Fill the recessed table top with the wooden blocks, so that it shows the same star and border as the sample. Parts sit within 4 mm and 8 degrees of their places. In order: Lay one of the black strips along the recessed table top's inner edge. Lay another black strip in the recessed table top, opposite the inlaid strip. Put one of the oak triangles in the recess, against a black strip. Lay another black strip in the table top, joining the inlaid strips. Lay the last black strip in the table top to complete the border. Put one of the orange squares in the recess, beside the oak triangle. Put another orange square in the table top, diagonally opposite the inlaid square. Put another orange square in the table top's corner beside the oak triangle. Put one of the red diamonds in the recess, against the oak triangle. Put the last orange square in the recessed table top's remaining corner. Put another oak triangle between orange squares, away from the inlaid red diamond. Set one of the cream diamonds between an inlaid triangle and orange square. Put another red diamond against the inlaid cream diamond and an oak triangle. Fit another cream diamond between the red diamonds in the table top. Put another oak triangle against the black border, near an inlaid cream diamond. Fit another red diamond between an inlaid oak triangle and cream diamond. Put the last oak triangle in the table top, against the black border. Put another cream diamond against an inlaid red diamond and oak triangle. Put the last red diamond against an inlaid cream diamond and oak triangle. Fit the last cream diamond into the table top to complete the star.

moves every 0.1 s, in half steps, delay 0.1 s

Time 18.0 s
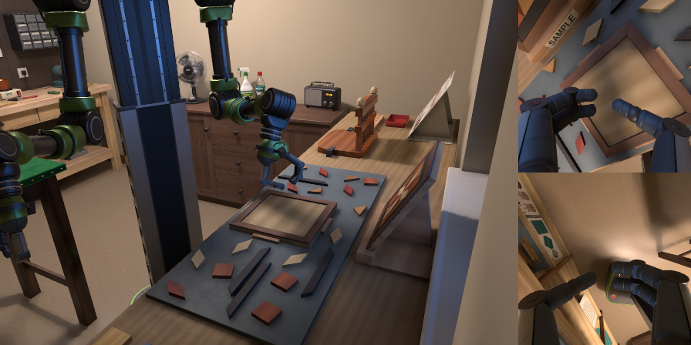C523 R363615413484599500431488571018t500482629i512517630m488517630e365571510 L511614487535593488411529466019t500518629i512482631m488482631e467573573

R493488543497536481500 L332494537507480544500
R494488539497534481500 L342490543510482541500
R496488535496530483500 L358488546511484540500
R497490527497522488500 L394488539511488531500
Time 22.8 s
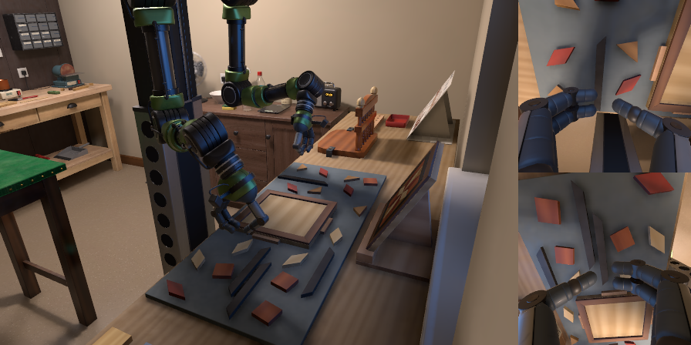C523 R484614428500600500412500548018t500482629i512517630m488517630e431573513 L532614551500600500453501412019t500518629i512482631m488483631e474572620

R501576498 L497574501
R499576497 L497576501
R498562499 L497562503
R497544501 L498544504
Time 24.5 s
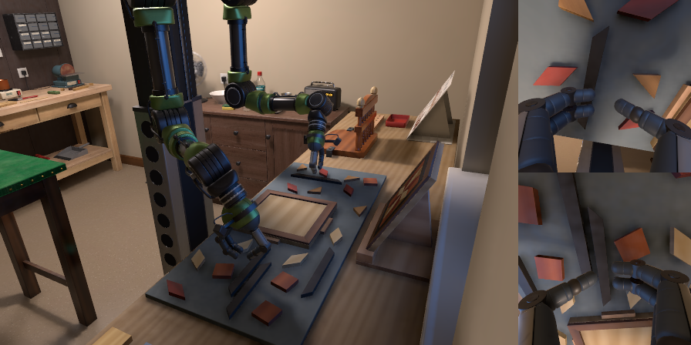C523 R484631428500600500412501548018t500482629i512517630m488517630e430573514 L543631551500600500469500405024t500521630i512480631m488480631e478573615

R505504509 L625502503501442498500
R503510508500498500500 L605508504501450498500
R503518508 L584516503499460497500
R502522505 L558522503499472497500
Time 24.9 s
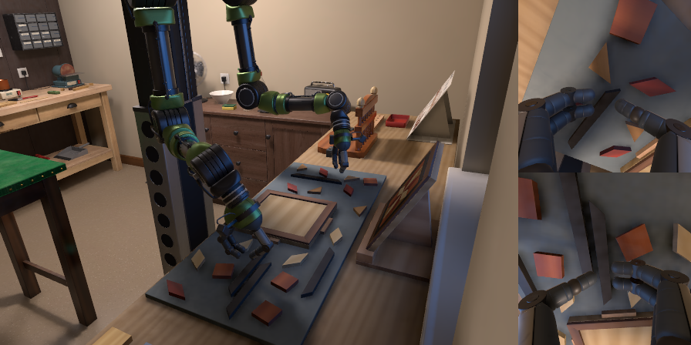C523 R486632429500600500412500547018t500482629i512517630m488517630e430573514 L567632551499600500506500400025t500522630i512480631m488480631e490572609

R500522504 L536522502501482498500
R499516502 L520516500
R499510502 L508510501
hold
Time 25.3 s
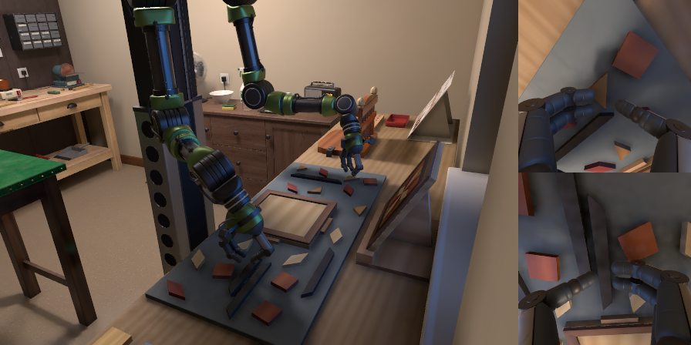C523 R486636430500600500411500546018t500482629i512517630m488517630e430573514 L575636551500600500519500402025t500522630i512480631m488480631e495572607

hold
L499500502
hold
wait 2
R499506502
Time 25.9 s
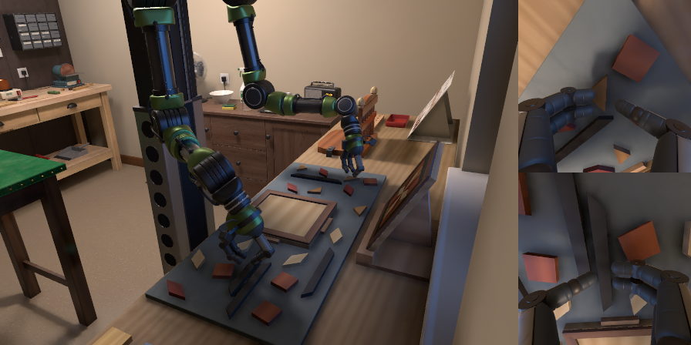C523 R486636430500600500411500546018t500482629i512517630m488517630e430573514 L576636551500600500519500402025t500522630i512480631m488480631e495572607

R499512502
R500518504
R500518504
R499516502
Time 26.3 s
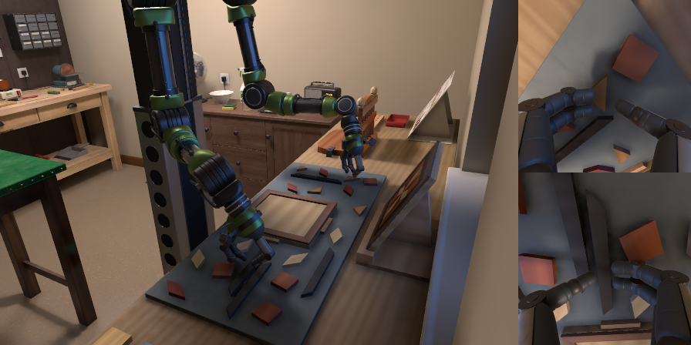C523 R486638430500600500411500546018t500482629i512517630m488517630e430573514 L576636551500600500519500402025t500522630i512480631m488480631e495572607

R499514502
hold
R499506502t500504500i500496500m500496500
Rt500505500i500495500m500495500
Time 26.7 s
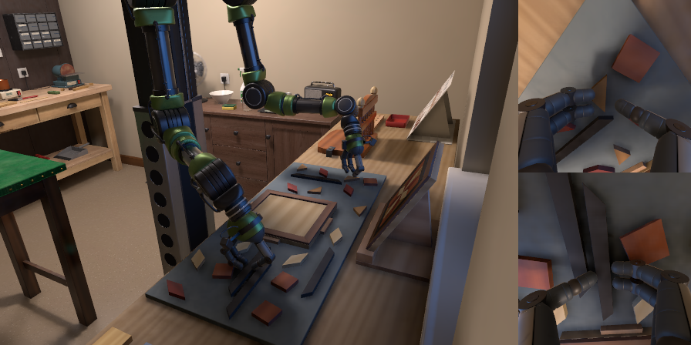C523 R486641430500600500411500546018t500482629i512517630m488517630e430573514 L576636551500600500519500402025t500522630i512480631m488480631e495572607

hold
Rt500499500i500495500m500495500
Rt500501499i500499499m500499499
Rt500503498i500498499m500498499
Rt500505498
Ri500498499m500498499
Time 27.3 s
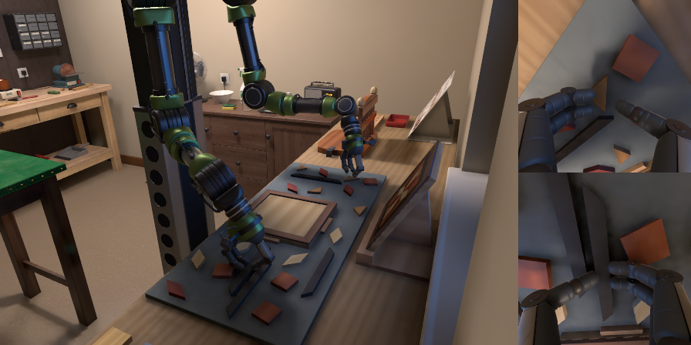C523 R486641430500600500411500546011t500485629i512513631m488513631e430573514 L576636551500600500519500402025t500522630i512480631m488480631e495572607

hold
R497500501
R497498501
R497496501
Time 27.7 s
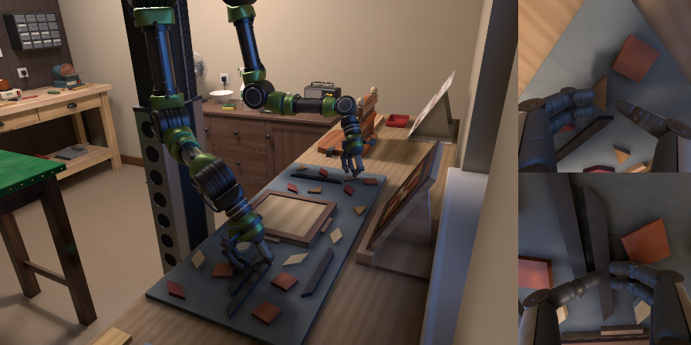C523 R486641430500600500411500546010t500486628i512514631m488514631e430573514 L576636551500600500519500402025t500522630i512480631m488480631e495572607

R497494501
R497492501
R499490502 L499496502
R499480502 L499484502
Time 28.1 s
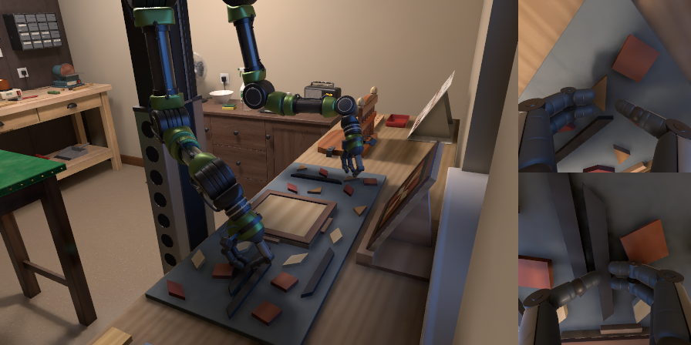C523 R486640430500600500411500546010t500486629i512513631m488513631e430573514 L576636551500600500519500402025t500522630i512480631m488480631e495572607

R500468504500498500500 L499474502
R504452515500492500500 L497470501
R513446532500482500500 L497472501498498499500
R527452564500464500500 L497482501
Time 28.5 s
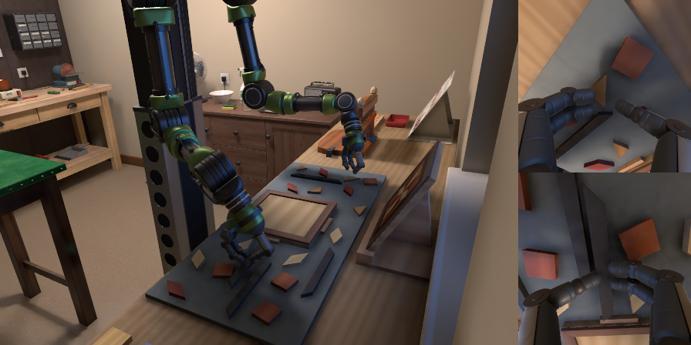C523 R487635432500600500410500544010t500486629i512513631m488513631e430573515 L576633551500600500519500402025t500522630i512480631m488480631e495572607

R542466594500448500500 L499490502
R553480619500434500500
R561490633502426501500
R563496638503420499500 L499500502
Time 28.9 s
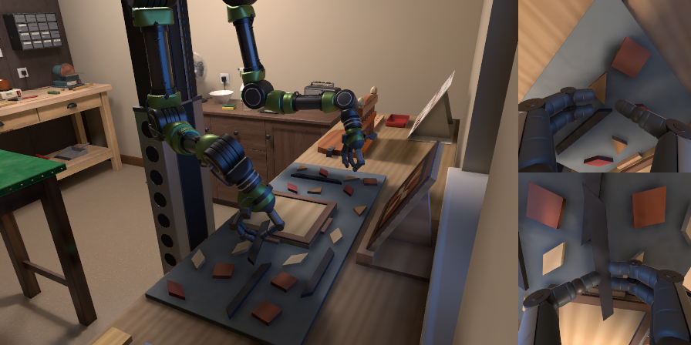C523 R494629447500600499401500516010t500486629i512513631m488513631e427573520 L576631551500600499520499402025t500522630i512480631m488480631e494572607

R564498641503418499500 L499504502
R564500641501418498500 L500512500
R563500642501420498500 L498518499
R563500642503420499500 L497522501
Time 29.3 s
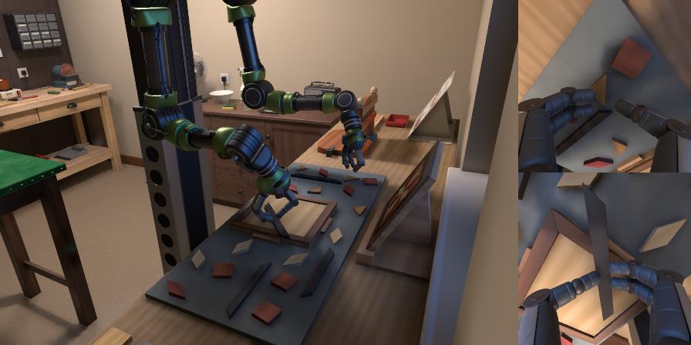C523 R504629467500600499403499475010t500486629i512513631m488513631e423572522 L576632551501600499520499402025t500522630i512480631m488480631e494572607

R563500642503420499500 L497522501
R562500635503422499500 L499518502
R557502627503428499500
R547508607503440499500
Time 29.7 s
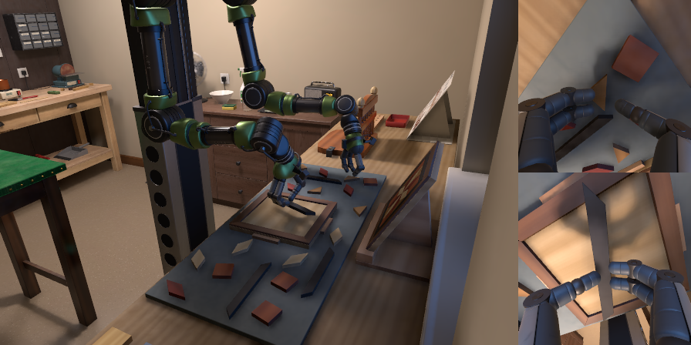C523 R515629492500600499428499431010t500486629i512513631m488513631e424572519 L576636551500600500520499402025t500522630i512480631m488480631e495572607

R537516586503452499500
R527518559503466499500 L497500501
R517518538503478499500
R508512521502488501500
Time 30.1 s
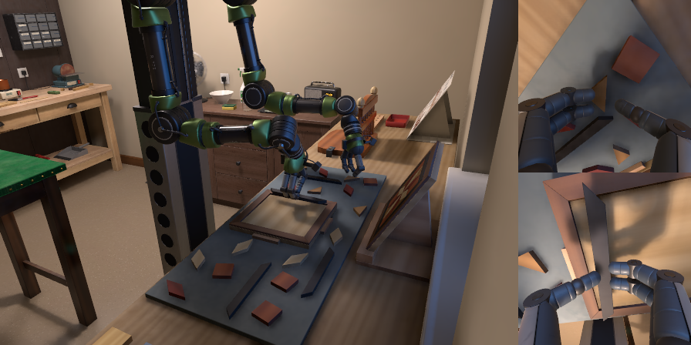C523 R521631505500600499447499415010t500486629i512513631m488513631e429573516 L576636551500600499520499402025t500522630i512480631m488480631e495572607

R502508512
R500504504
hold
R499500502501500498500
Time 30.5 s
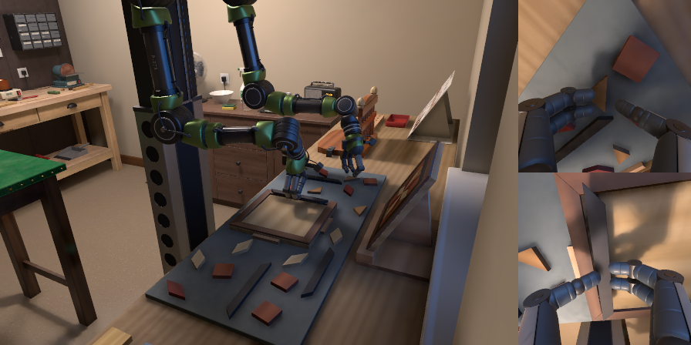C523 R523633508500600500452500412010t500486629i512513631m488513631e431573515 L576636551500600499520499402025t500522630i512480631m488480631e495572607

hold
hold
R498498499
hold
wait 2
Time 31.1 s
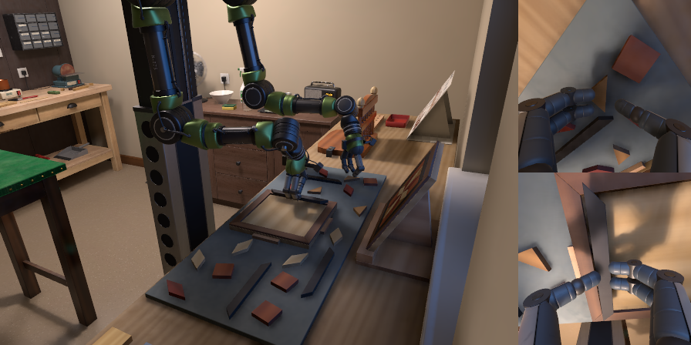C523 R523633508500600500452501412010t500486629i512513631m488513631e431573515 L576636551500600499520499402025t500522630i512480631m488480631e495572607

L498498499
hold
R498500499
Rt500503498 L498498499
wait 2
R498498504498498499500
R497498507498496499500
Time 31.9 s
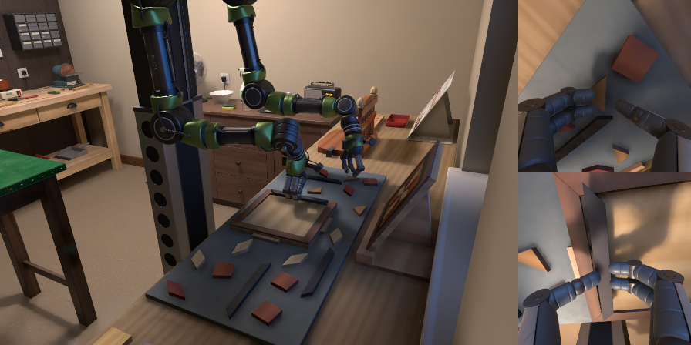C523 R523634508500600500452501412010t500486628i512513631m488513631e431573515 L576636551500600499520499402025t500522630i512480631m488480631e495572607

R497500507496496498500
R496502505497498497500
R497506503496498494500
R495510502497500492500
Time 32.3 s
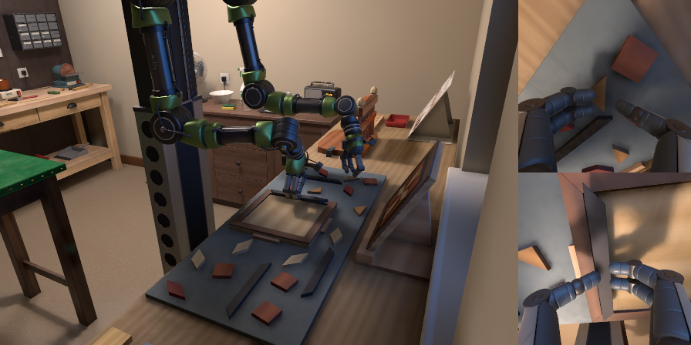C523 R523634509501600499453500412010t500486628i512513631m488513631e430573516 L576636551500600499520499402025t500522630i512480631m488480631e495572607

R491510505
R489506506
R491504505502500501500
R494506504502500505500
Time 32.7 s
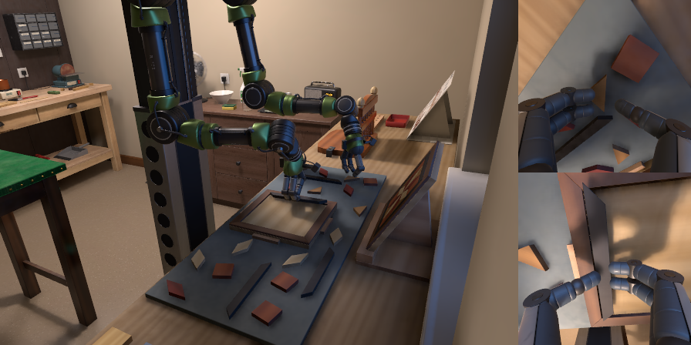C523 R522635509504600497453500412010t500486628i512513631m488513631e427573516 L576636551500600499520499402025t500522630i512480631m488480631e495572607

R497508503503500508500
R497510501503500508500
R499506502
R501504503
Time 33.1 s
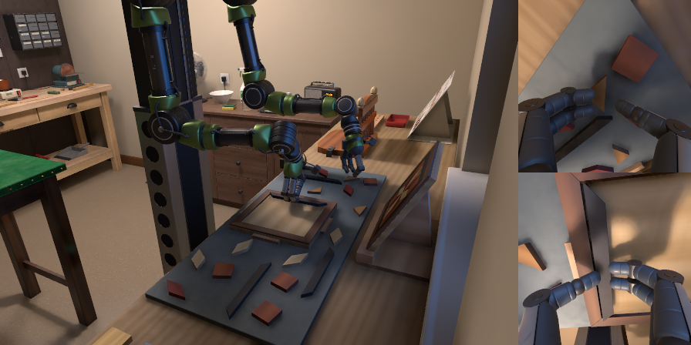C523 R521636509502600499453500412010t500486628i512513631m488513631e429573516 L576636551500600499520499402025t500522630i512480631m488480631e495572607

R502502505
Ri500498500m500498500
R503500503t500501500i500499500m500499500
Rt500499500i500501500m500501500
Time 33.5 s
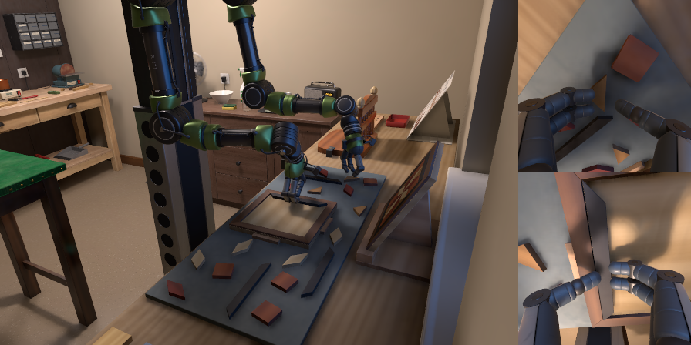C523 R522637510500600500453500412010t500487628i512514631m488514631e430573516 L576636551500600499520499402025t500522630i512480631m488480631e495572607

Rt500498500m500502499
hold
R497496501i500501500m500501500
R497492501
